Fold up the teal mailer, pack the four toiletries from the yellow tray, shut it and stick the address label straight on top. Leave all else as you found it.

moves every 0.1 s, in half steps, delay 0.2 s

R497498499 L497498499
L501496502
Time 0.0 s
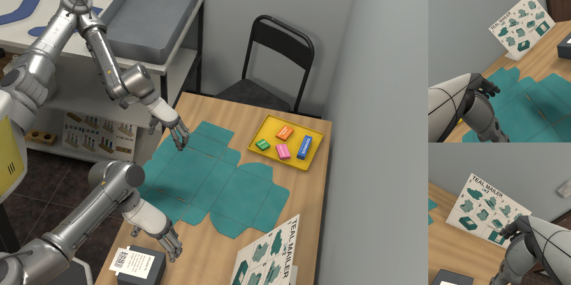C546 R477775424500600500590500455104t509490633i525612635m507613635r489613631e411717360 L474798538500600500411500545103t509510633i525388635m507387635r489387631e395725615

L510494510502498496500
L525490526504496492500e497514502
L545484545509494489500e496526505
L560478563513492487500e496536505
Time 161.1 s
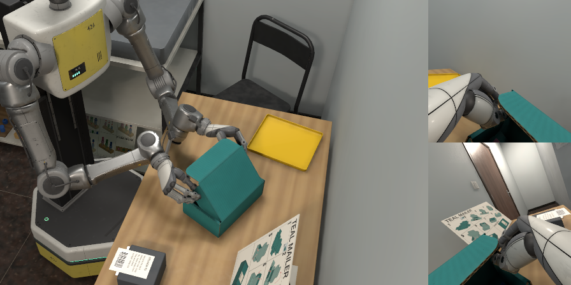C546 R502813493587542474479483404004t517542634i524564637m506559636r489552629e383821510 L537813535541542419409517462003t518455634i523434635m505439636r489447630e463824643

R500498500500496500500t499495499i499504499m500505500r500506500 L498498501500504500500t499505499i500496500m500495500r500494500
R498498501500496500500t500498499i500499498m501503499r500505501 L498500501500504500500t499505500i501499500m500497500r500495501
R496498501498496501500t499496500i501502498m500505500r500506501 L499500503502504499500t499506500i501497500m500494499r500493501
R491496501498496501500i501500499m500503500r500506501 L497496507502504499500t499504501i501497500m501497500r500493501
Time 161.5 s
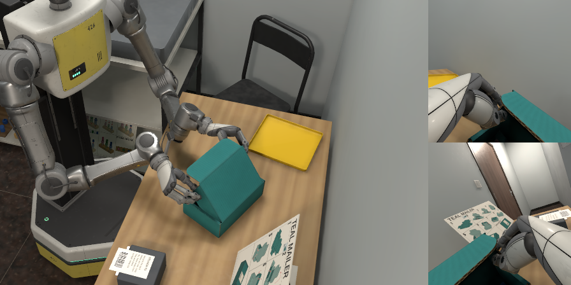C546 R502812493587543476482483403008t517540633i523566637m506561636r489556629e382821509 L537812535539542418408518465008t517458633i523431635m505436636r489443630e464823644

R475492505497492499500t499493501i501504499m500506500r500509501 L491490523502508499500t499507501i501493500m501495500r500490501
R458486509497490499500t499496501i501501500m500502500r500506501 L484484540501510497500t499505501i501497500m501499500r500494501
R449482510496488501500t499494501i501503500m501505500r500507501e447498476 L480482550501512497500t499507500i501496500m500497499r500493500e508490565
R449482510496488501500t499492500i501505500m500507500r500508500e448494473 L482482548502512496500t499508500i501495500m500494499r500493500e512486567
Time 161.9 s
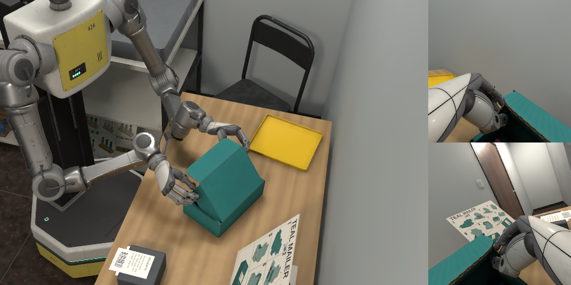C546 R498812493588543480487481403017t516534634i524568635m506567635r489565631e376821507 L536811538535543417407519470020t516465634i524426636m506431636r489433631e464823651

R467490505498492501500t498490500i500509500m500510500r500511500 L489488530501508497500t498510500i500491500m500491500r500490500
R488494501t499491500i500509500m500509500r500509500 L495496511500504500500i500493500m500492500r500492500
Rt499496500r500506500 Li500497500m500496500
Ri500502500 Li500501500
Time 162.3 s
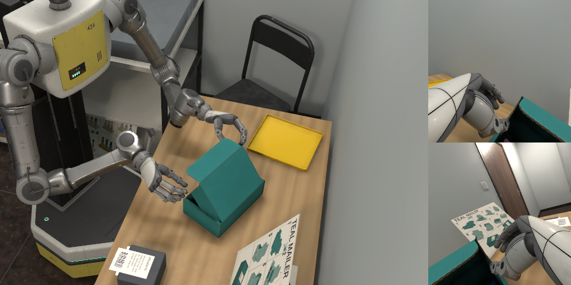C546 R490809495589543485494479402034t514525634i525575635m506575635r489575631e369820503 L532808546531543415405521476037t514474634i525419636m506424635r489423631e465821660

Li500503500
Li500503500
R499500496496494501500t500499500i500501500m500501500r500501500 L500492500506502498500t500502500m500499500r500499500
R502504484488482508500 L506478501515510497500
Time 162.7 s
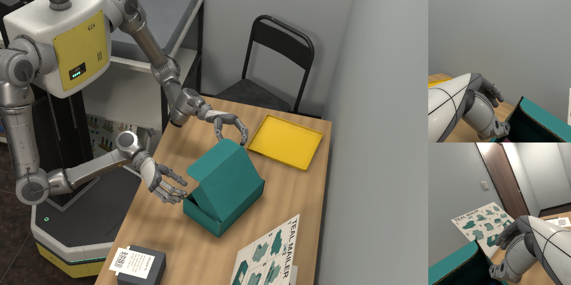C546 R490809495589543485494479402040t514522634i525579635m506579635r488579631e369820503 L533809546530543415405521477040t514477634i525419636m506421635r489420631e465821661

R503504476483474511500t500498500i500502500m500502500r500502500 L509468499523516499500t500502500i500499500m500498500r500498500
R504504473480470514500 L509464499528516498500
R505504475480470514500t500498500i500502500m500502500r500502500e475452428 L507464500528516498500t500502500i500498500m500498500r500498500
R505502475480470514500e478448428 L508462502528518498500
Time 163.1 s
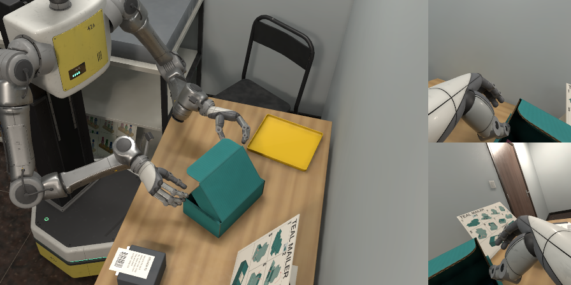C546 R491810492588547493508470405043t514521634i525580635m506581636r488581631e364815492 L534804546524553419404524487042t514479634i525420636m506420635r489419631e478814663

R505502475480470514500t500498500i500502500m500502500r500502500e480446431 L510462500528518498500t500502500i500498500m500498500r500498500
R504502473482470512500e483446436 L508464497528518498500t500502500
R504504473482470512500t500498500i500502500m500502500r500502500e486444440 L505464497528518498500i500498500m500498500r500498500
R505504475480470514500 L503466493528518498500t500502500
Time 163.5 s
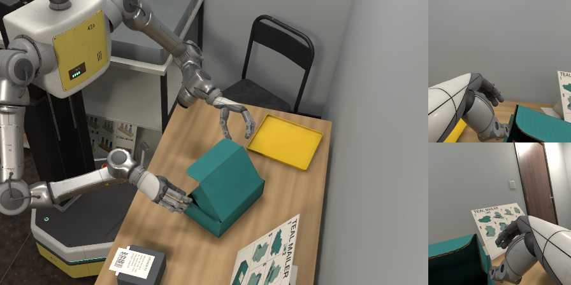C546 R493811487583556504532459415047t513519634i525582635m506583636r488583631e360804478 L536798546515568429404526504046t513480634i525418636m506418635r489417631e494801665

R505502475480470514500t500498500i500502500m500502500r500502500 L500468490529516497500t500502500i500498500m500498500r500498500
R505502475480470514500t500498500 L498468487528516498500
R505502475481470515500t500498500i500502500m500502500r500502500 L493472478528518498500t500502500e552434467
R506502477480470514500t500498500 L486478473528518498500i500499500m500499500r500499500
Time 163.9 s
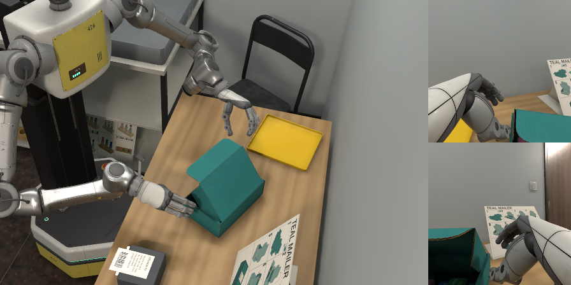C546 R494813481575565513553451431051t513518634i525584635m507585636r488585631e358792467 L536792545508582443406525522050t513483634i525416636m506416635r489415631e507787662

R506502477482470512500t500498500i500502500m500502500r500502500 L479482461528518498500
R506504477482472512500t500498500i500502500 L468488449528516498500
R506502477480472514500t500498500i500502500m500502500r500502500 L458492439528516498500
R506504477481470515500t500498500i500502500r500502500 L455496434528518498500
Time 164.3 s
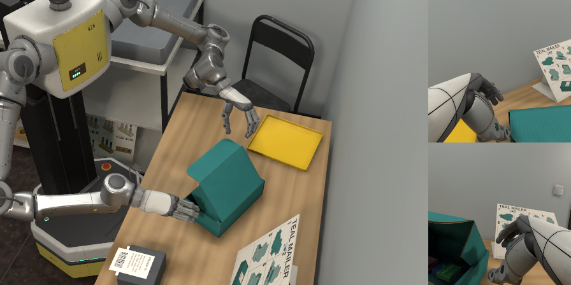C546 R495814476565574518571449452055t513515634i525586635m507587636r488587631e360780459 L533788538503592460410519538053t513484634i525415636m506415635r489414631e516776650

R511504478481470515500t500498500i500502500m500502500r500503500 L453496431528518498500e513460399
R515504480480470514500 L454498429528516498500e508458398
R523508480480470514500t500498500i500502500m500502500r500502500 L456498431527516496500
R535514484480472514500 L454500432525518498500
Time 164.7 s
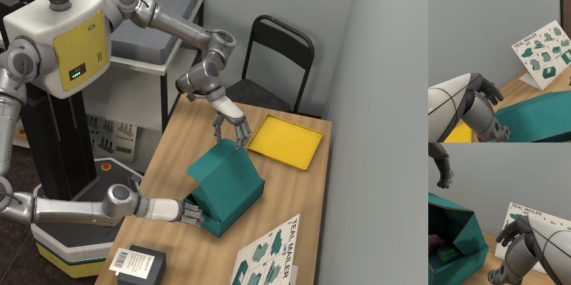C546 R497816471553583520584452477059t512513634i525589635m507589636r488590631e366768454 L524788524500598480416511553053t513484634i525415636m506415635r489414631e519768628

R550518492485478510500 L458510442522516500500
R567522503492488506500 L472528463514510500500
R572528514495496503500 L485540488503504493500
R565534521 L487540509489500483500
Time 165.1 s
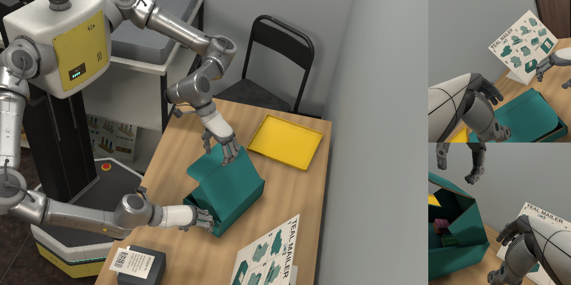C546 R506821468543589518590457499062t512512634i525590635m507590636r488591631e381764454 L515791510499600498423501563053t513484634i525415636m506414635r489414631e517764611

R547538523 L482532517479500476500e494540533
R527542525 L485524513474500472500e494540533
R510540525 L490522510475500474500
R501532526 L493524507476500475500
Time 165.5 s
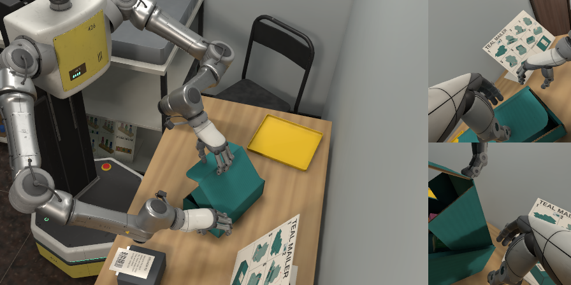C546 R518829472541589518591458500062t512512634i525590635m507590636r488591631e392771459 L513798511513599490424516563053t513484634i525415636m506414635r489414631e515771615

R499516523 L496526505480500477500
R498508516500500500500 L498534504485500481500t500499499
R499500506 L504536499489500488500
L511534495495500496500
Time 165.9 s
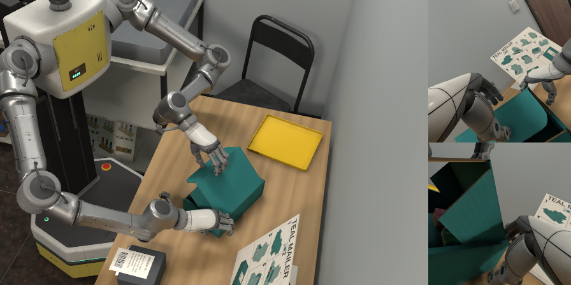C546 R519835476542589517591458500062t512512634i525590635m507590636r488591631e393775462 L512803511530592476429539559054t513485634i525415636m506414635r489414631e512779620

L515528490502500503500t500498500e499500498
L515524490505500507500e502494496
L512522492503500505500
R499498503 L503524501t501496501
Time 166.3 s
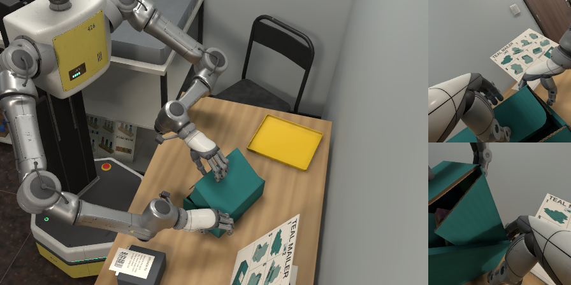C546 R519835476541589517591458500063t512512634i525591635m507590636r488591631e393775462 L514810509531592475430540559055t513485633i525415636m506414635r489414631e511781620

L496524508497500499500
L491524511496500498500
L491522511500500500500t501495500
Ri501498501 L491522508505500507500t501497500r500501500
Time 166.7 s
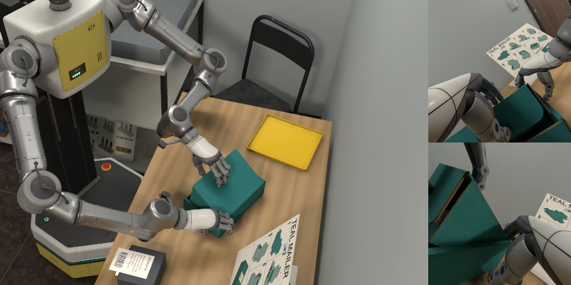C546 R519835476541589517591458500063t512512634i525591635m507590636r488591631e393775462 L514815509530592475429539559055t513485634i525414636m506414635r489414631e510784621

L491520508512500514500t501492499i500504500m500503500r500504500
L493516507519500521500t501491499i500505500m500504500r500505500e508482487
Ri500498500 L495512506522500526500t500493499e512474482
L495510506524500528500t500495499
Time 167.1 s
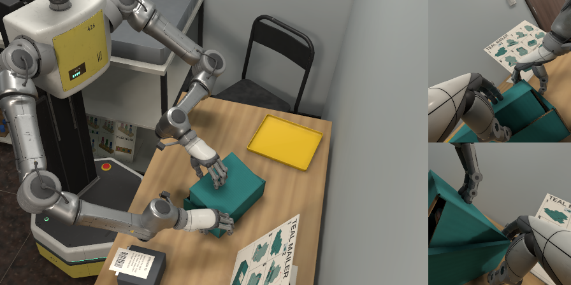C546 R519835476541589517591458500063t512512634i525591636m507590636r488591631e393775462 L512819511524595480427531561053t513483634i525414636m506412635r489416631e510783621

L496514505525500529500t500494499i499505499m500506499r500503500
L499516503525500529500t500495499i499505499
Ri500499499 L499516503519500524500t499500501i500502500m500502500r500495500
L499506503511500512500t499508501i500497500m500498500
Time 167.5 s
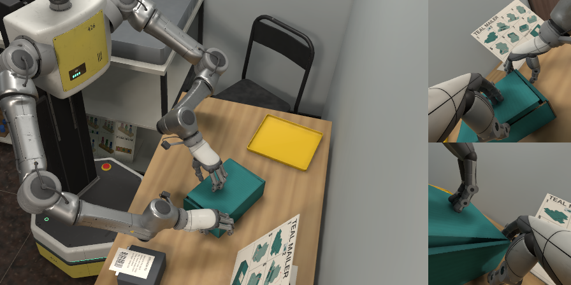C546 R519835477542589517591458500062t512512634i525590636m507590636r488591631e393775462 L511822512504600497423505564044t514477633i525417635m506416635r489420631e511779616

L498506504i501496501m500497501r500494500
Li501496501m500497501
Ri500501500 Li501496501
R499488496 L499498503501502502500
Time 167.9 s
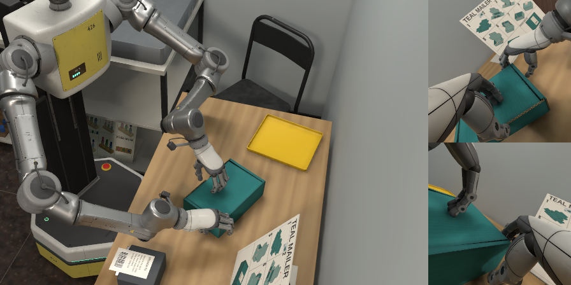C546 R519835477542589517591458500062t512512634i525589635m507590636r488591631e393775462 L510823512496600503423495564050t513483634i524416635m506416635r489414631e512777615

R498468482 L503476505501504502500
R486448473 L512460507500512500500t500497500i500501500m500501500r500502500
R468430474 L524464510500524500500t501491499i499507499m500503499e526462521
R450418476 L532474515500534500500t500499500i500501500m500502500r500501500
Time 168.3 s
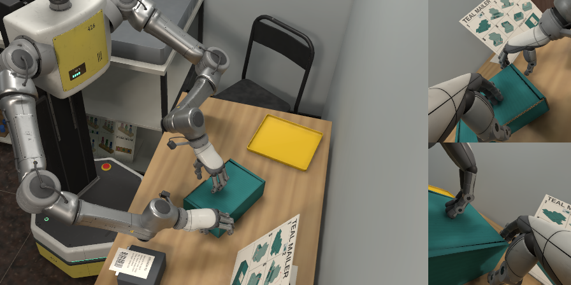C546 R519831474541589517591458500062t512512634i525590635m507590636r488591631e392770459 L511820513496600503425495566054t513484634i525413636m506414636r489414631e513775616

R440418480 L536482517500536500500t500499500i500502500m500503500r500503500
R430428480501502497500t500501500i500499501m500499500r500499500 L536486517500536500500m500501500r500505500
R418444476497506492500 L536486517500536500500t501489498i499508499m500503499
R405466475497508488500t500502500i500497500m500497500r500497500 L535486515500536500500t500500501i500501500m500501500r500501500
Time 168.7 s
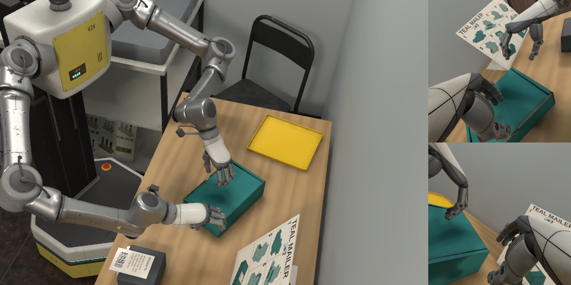C546 R508814468542589517590457500062t512512634i525590635m507590636r488591631e379755451 L518815516497600505443494582047t514480634i525417636m506417635r489417631e519768623

R397486476493510483500t500506500i500497500m500498500 L533486516500536500500t500499500i500503500m500504500r500502500
R391500478492512481500t500501500i500500499r500499500 L535486515500536500500t500499501i501503500m500504500r500504500
R391508478493514478500t500502500i500498500m500498500r500498500 L536486517500536500500m500505500
R391510478493514478500t500508499i500494500m500496499r500496500 L536486517500536500500t501496500i500505500m500504500r500505500
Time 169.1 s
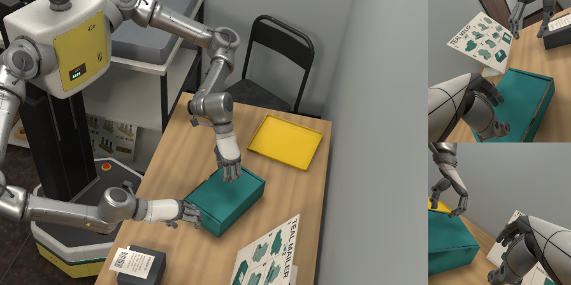C546 R488808462552585510586448495056t513515634i525587636m507588636r488588631e353762452 L525813519499600506467494594040t514477634i525421635m506420635r489421631e522761629

R389512476493516478500t500500499i500499501m500499500r500499500 L536486517498536501500t500497500m500504500
R389510476491516480500t500502500i500498500m500497500r500497500 L536486517501536502500t501489497i499506499m500502499r500504500
R389512476491516480500t500503500i500497500m500499500r500497500 L536488517501536502500t500501500i500501500m500500501r500501500e507466493
R388512474491516480500t501515498i499491498m500496499r500495500e425610643 L536486517500536500500t500499500i500502500m500503500r500503500e506470491
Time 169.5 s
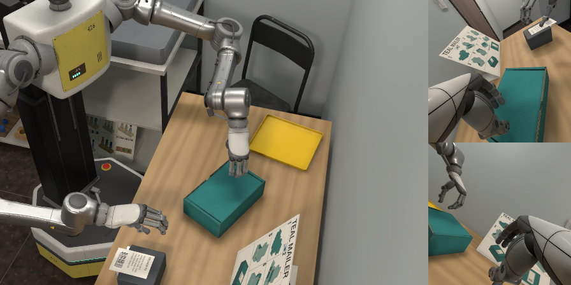C546 R466809457565576500576436490051t513518634i525585636m507585635r488586631e326784470 L533810522500600506494494600030t515472634i525427635m506426635r489426631e524754632

R388514474491516480500t500501500i500498500m500498500r500498500e445604651 L536488517500536500500t500501502i500502501m500504501r500503500
R391520475491516480500t500500501i500498500m500496500r500496500e466588646 L535486515500536500500t500498501i500504501m500505500r500505500
R401528475491516480500t499498501m500500501e487576634 L535486515500536500500t501496500i500504500m500505500
R428540479494512485500t501511498i500494499m500498499r500496500e512564606 L528488512500530500500t501491498i500505499m500503499
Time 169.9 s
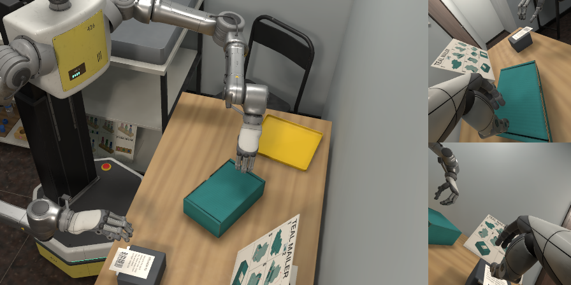C546 R443811450575565487564424487040t514525633i524579635m507582635r488582631e312804499 L541808525501600507521493598024t515470634i525430636m506429635r489430631e525748630

R469556487497508492500t500501500i500498500m500498500r500498500e532550565 L513494508500516500500t501484495i499509497m500505498
R500554493t500503500i500499500m500498500 Lt500500501i500499500m500501500
R504530499t500510498i500494499m500496500 L499500503t499500500i500501500m500501500
R499506503500500500500t500497500i500501500m500498500 Lt498508502i501495501m500498501
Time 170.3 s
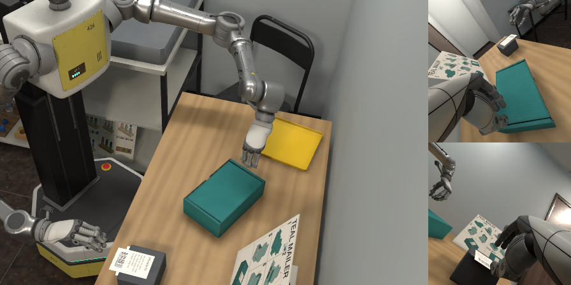C546 R432820446579557480556418486034t515528634i525576635m506580635r488578631e316814515 L545806527502600506537494593006t517458632i524438634m506434634r489433631e525748627

hold
hold
hold
hold
